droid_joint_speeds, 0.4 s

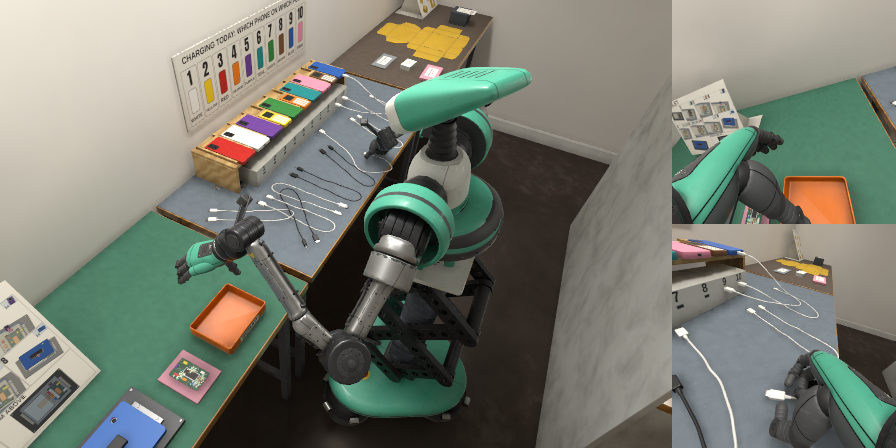R joints 60 94 -87 132 24 -79 157, 381 -440 10, 43 0 -90, 0 -100 -1, 12, tips 17 28 106, 17 66 108, 7 43 74, -10 40 66, -21 40 59. L joints 5 54 33 124 53 -96 36, 436 428 203, 7 -16 -98, -91 -42 0, 96, tips 15 12 123, 21 -106 124, 4 -106 125, -13 -107 122, -28 -104 102. Torso joints 228. Base. Camera -58 876 1014, 27 -64 -72, -89 -45 6

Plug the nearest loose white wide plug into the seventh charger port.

[0.18, -0.52, 0.28, -0.62, 0.35, -0.27, -0.22, 0.88, 0.000, 0.000, 0.000, 0.000, 0.000, 0.000, 0.000, 0.000, 0.000, 0.000, 0.000, 0.000, 0.000, 0.000, 0.000, 0.00, 0.00, 0.00, 0.00, 0.00, 0.00, 0.00, 0.00, 0.000, 0.000, 0.000, 0.000, 0.000, 0.000, 0.000, 0.000, 0.000, 0.000, 0.000, 0.000, 0.000, 0.000, 0.000, 0.000, 0.000, 0.000, 0.000]
